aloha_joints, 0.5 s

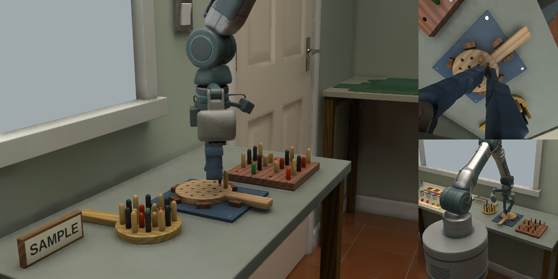R joints 6 51 97 1 32 -33, 600 -60 885, -1 1 -100, -44 90 1, 8. Torso joints 282. Base. Camera 235 839 1200, 37 -90 -25, -93 -38 -2
[0.108, 0.889, 1.695, 0.011, 0.563, -0.568, 0.09, 0.282, 0.000, 0.000, 0.000]

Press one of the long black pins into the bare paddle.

[0.109, 0.911, 1.697, 0.011, 0.536, -0.569, 0.00, 0.282, 0.000, 0.000, 0.000]
